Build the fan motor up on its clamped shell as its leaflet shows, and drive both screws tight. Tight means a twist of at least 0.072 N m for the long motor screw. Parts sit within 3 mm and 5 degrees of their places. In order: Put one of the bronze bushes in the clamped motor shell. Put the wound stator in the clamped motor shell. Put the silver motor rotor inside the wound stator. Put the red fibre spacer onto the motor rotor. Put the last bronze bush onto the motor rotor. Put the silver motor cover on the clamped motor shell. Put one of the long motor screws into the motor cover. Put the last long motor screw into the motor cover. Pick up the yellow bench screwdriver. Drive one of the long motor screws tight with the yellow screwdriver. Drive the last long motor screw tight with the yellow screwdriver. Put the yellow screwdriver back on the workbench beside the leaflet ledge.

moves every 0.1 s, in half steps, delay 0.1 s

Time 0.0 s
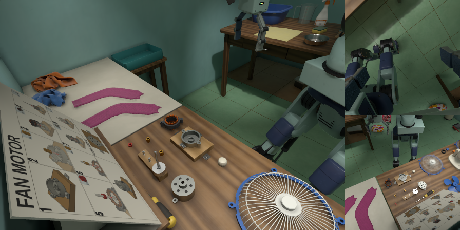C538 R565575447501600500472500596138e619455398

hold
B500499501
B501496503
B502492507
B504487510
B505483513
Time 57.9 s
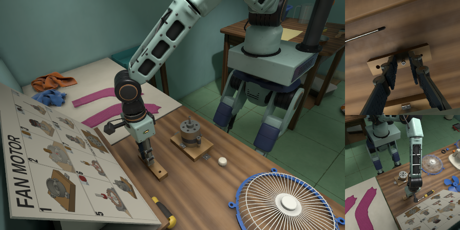C538 R462632361500600500440500580026e528507382

hold
hold
hold
hold
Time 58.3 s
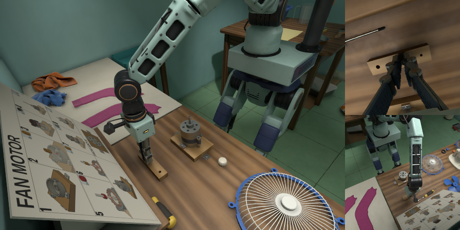C538 R462632361500600500440500580008e528507382

hold
hold
R502470501
R504442500500498500500
R517430503500486500500
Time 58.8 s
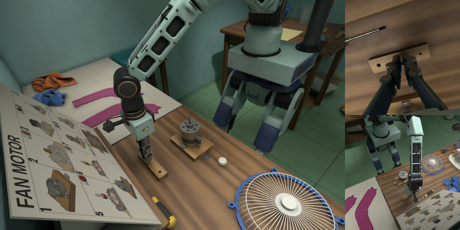C538 R462628361500600500440500580008e529505383

R533442507500470500500
R550458510500454500500
R560468511501442498500
R568476511503438499500
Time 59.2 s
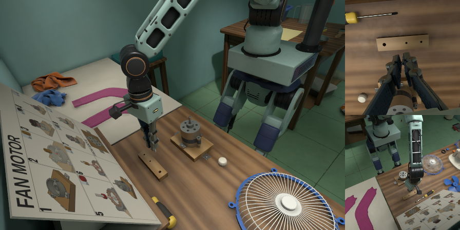C538 R471616363499600499421500561008e535493387

R568478511503436499500e536452522
R568476513501436498500e535454527
R568476513501438498500
R568478513500436500500
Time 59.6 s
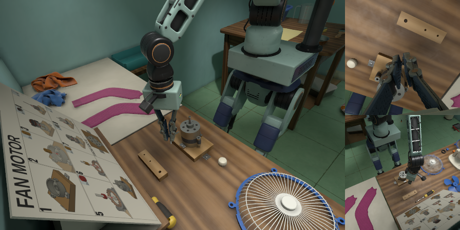C538 R485611366500600500402500517008e542482393

R569478512500436500500
R568478513501436498500
R567478512503438499500
R560486511503438499500
